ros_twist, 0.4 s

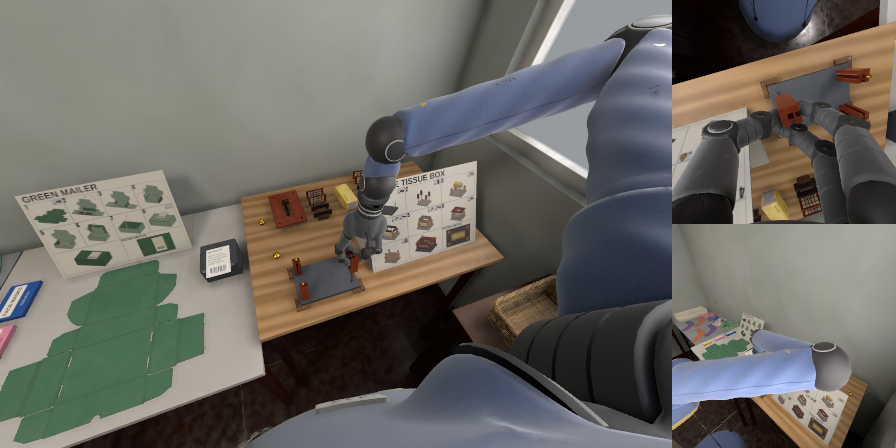R 505 -222 981, -1 14 -99, 33 94 13, 0, tips 0 -12 173, 15 22 179, -15 -3 173. Base. Head -19 48. Camera 130 -34 1588, 63 -22 -75, -33 -94 0

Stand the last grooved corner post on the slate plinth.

twist: {linear: {x: 0.000, y: -0.003, z: -0.010}, angular: {x: 0.00, y: 0.00, z: 0.00}}
gripper: {position: 0.000}
thumb: {thumb_x: 0.000, thumb_y: 0.000, thumb_z: 0.000}
index: {index_x: 0.000, index_y: 0.000, index_z: 0.000}
middle: {middle_x: 0.000, middle_y: 0.000, middle_z: 0.000}
cmd_vel: {linear: {x: 0.000, y: 0.000}, angular: {z: 0.000}}
head: {pan: 0.00, tilt: 0.00}
